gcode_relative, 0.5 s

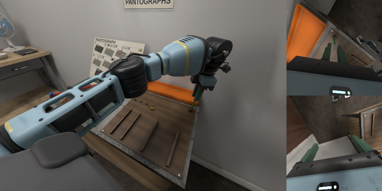R 384 -198 228, 0 0 -100, 0 100 0, 110. L 661 58 100, -1 0 -100, -87 -49 1, 20. Base. Head 34 39. Camera 210 47 412, 64 44 -63, 56 -83 0

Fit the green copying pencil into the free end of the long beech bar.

T2 G91 G1 X0.8 Y-3.7 Z-3.6
